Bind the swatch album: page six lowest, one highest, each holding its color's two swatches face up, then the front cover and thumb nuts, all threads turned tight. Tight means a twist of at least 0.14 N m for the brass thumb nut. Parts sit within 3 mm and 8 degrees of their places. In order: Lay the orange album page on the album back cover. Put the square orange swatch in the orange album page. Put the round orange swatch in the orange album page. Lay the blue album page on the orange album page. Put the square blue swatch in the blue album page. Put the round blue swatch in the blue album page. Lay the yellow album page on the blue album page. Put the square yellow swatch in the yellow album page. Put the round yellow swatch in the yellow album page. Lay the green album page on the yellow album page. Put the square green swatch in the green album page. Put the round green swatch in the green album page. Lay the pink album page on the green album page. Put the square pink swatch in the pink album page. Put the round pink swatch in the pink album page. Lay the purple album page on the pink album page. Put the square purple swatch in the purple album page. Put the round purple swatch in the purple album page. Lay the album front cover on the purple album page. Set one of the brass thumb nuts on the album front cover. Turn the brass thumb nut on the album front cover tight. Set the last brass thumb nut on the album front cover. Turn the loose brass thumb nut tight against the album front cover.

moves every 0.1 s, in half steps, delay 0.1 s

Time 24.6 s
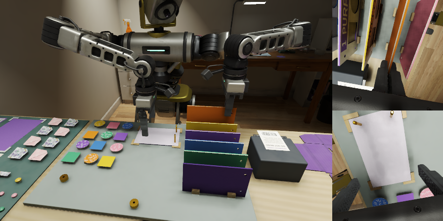C530 R479600394500600500487500401110e412521408 L546580386500600500513500599003e607528425

L500428500
L500450500502498501500
L500474500512496503500
R500498500 L497492501523492507500
R500486500 L497500501531488508500
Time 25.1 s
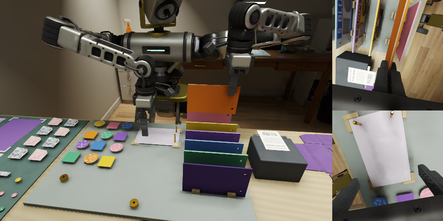C530 R479600394500600500487500401110e412521408 L546565387497600509510491599003e605524423

R500470500500498500500 L498500499533486509500
R499450502500490500500 L498500499533486509500
R496430503500480500500 L498500499533486509500e485494480
R496418505500470500500 L498498499533486509500
R495416506500464500500e491466520 L496496498533486509500
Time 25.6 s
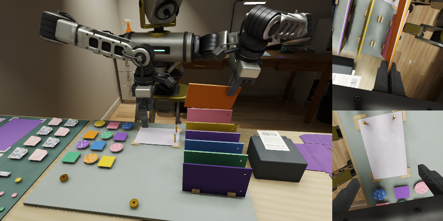C530 R479584395500600499502499400110e410515411 L546565386485591539499460592003e602523418

R495416506502462501500e493468519 L498498499535488510500
R497416505500462500500e495474515 L498496499535488510500
R501416507500462500500e500474513 L498496499531488508500
R508420511500462500500e510474511 L497496501528488507500
R533446518500462500500 L496498503528488507500
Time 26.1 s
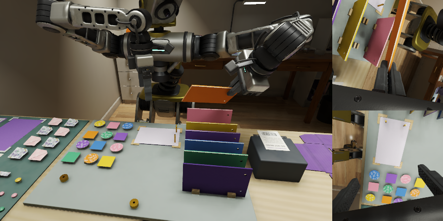C530 R478563396500600500534500406110e409507416 L545564386473575561494435576003e599524413

R559476524500462500500 L496500503529488509500
R564502524502466501500 L493500505529488509500
R554518521502474501500 L488500507530488508500
R535522515500486500500 L485500508530488508500
R519518507 L482500509530488508500
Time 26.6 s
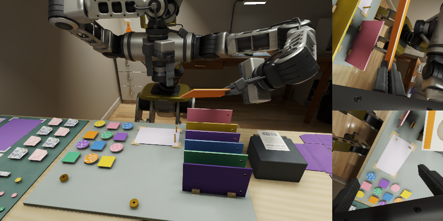C530 R492560402500600500561501421110e421507412 L543564388461553575491416554003e597528410

R508512502 L474498512529488509500
L464498514529488509500e496508494
L447500523530488508500e494506490
L428500530530488508500e494510490
L413498538531488510500
